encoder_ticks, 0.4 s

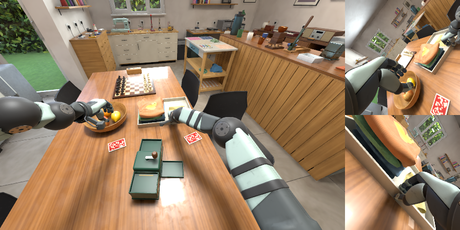R joints 101 -6 42 51 29 2 -28, 700 13 776, 16 4 -99, 97 20 17, 2, tips 12 28 105, 17 43 105, 3 43 105, -11 42 103. L joints 162 58 38 126 49 12 -34, 511 262 1000, 33 -3 -94, -94 7 -33, 29, tips 13 -19 104, 18 -60 106, 3 -60 105, -11 -60 102. Torso joints 600. Base. Head 0 42. Camera 138 2 1340, 74 0 -67, 0 -100 0
3201,1976,2530,2631,2374,2073,1731,2,12,28,105,17,43,105,3,43,105,-11,42,103,3888,2703,2480,3477,2607,2189,1664,29,13,-19,104,18,-60,106,3,-60,105,-11,-60,102,600,0,0,2048,2049,2526

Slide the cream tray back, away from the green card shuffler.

3183,1960,2519,2576,2357,2039,1708,0,13,42,100,17,39,104,4,39,103,-10,37,100,3888,2703,2480,3477,2607,2189,1664,29,13,-18,104,17,-61,105,3,-60,105,-11,-60,102,601,0,0,2048,2048,2527
